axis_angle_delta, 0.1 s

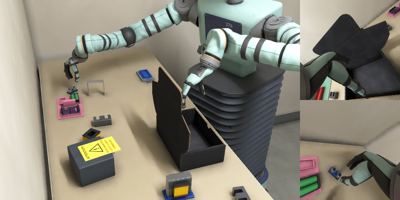R 607 -399 865, -1 0 -100, 16 -99 0, 32, tips 12 17 105, 18 61 105, 4 62 106. L 480 183 975, 0 0 -100, -100 0 0, 81, tips 13 10 103, 18 -89 104, 3 -89 105. Base. Camera 1193 813 1542, -55 -65 -52, -76 65 -1

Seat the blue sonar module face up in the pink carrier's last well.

right position: 0.0 -0.1 -1.2; gripper: 3.1; thumb: 0.0 0.0 0.0; index: 0.0 0.0 0.0; middle: 0.0 0.0 0.0
left position: 0.0 0.0 0.0
base: 0.0 0.0 0.0
